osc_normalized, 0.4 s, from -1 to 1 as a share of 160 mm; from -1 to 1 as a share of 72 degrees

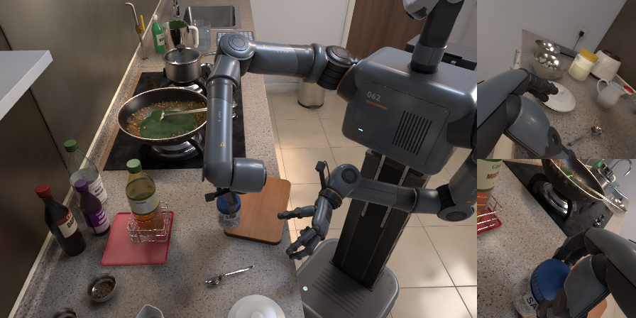R 494 -245 135, -1 -1 -100, -46 -89 1, 57, tips 17 8 124, 27 82 125, 6 82 125, -13 42 57. L 448 -75 105, 69 -56 -47, -63 -78 0, 96, tips 17 13 122, 29 -106 123, 6 -107 125, -13 -40 67. Camera 921 205 835, -54 -52 -66, -69 73 -1

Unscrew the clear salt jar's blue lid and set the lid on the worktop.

[0.097, 0.321, 0.010, -0.004, 0.003, -0.227, 0.13, 0.000, 0.000, 0.000, 0.000, 0.000, 0.000, 0.000, 0.000, 0.000, 0.000, 0.000, 0.000, 0.000, 0.000, 0.000, 0.000, 0.000, 0.000, -1.00, 0.000, 0.000, 0.000, 0.000, 0.000, 0.000, 0.000, 0.000, 0.000, 0.000, 0.000, 0.000]
